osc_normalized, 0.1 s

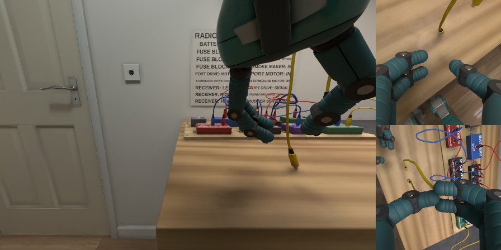R 401 -190 304, 40 13 -91, 91 -11 39, 0, tips 0 -8 129, 12 3 130, -12 3 130. L 340 -119 92, 33 -47 -82, -59 -78 21, 26, tips 0 22 145, 12 -21 146, -12 -21 147. Base. Head 0 13. Camera 191 0 125, 98 0 -22, 0 -100 0

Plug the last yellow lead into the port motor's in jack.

[0.000, 0.000, 0.000, 0.000, 0.000, 0.000, 1.00, 0.000, 0.000, 0.000, 0.000, 0.000, 0.000, 0.000, 0.000, 0.000, 0.000, 0.000, 0.000, 0.000, 0.000, 0.000, 0.59, 0.000, 0.000, 0.000, 0.000, 0.000, 0.000, 0.000, 0.000, 0.000, 0.000, 0.000, 0.000, 0.000, 0.000]
